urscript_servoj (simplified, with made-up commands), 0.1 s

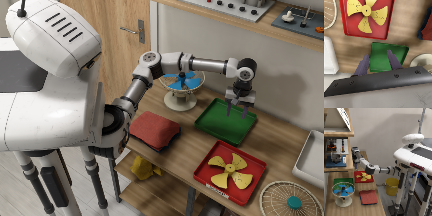R joints -68 102 82 92 78 97 84, 740 192 215, 0 -1 -100, -95 33 0, 51. Torso joints 629. Base. Camera 375 -646 1059, 5 73 -69, 100 -7 0
servoj([-1.1918, 1.7733, 1.4369, 1.6047, 1.3579, 1.6921, 1.4627])
rq_move(137)
set_torso([0.629])
set_base([0.000, 0.000, 0.0000])

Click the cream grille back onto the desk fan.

servoj([-1.0674, 1.7827, 1.4531, 1.5622, 1.3548, 1.6843, 1.3831])
rq_move(130)
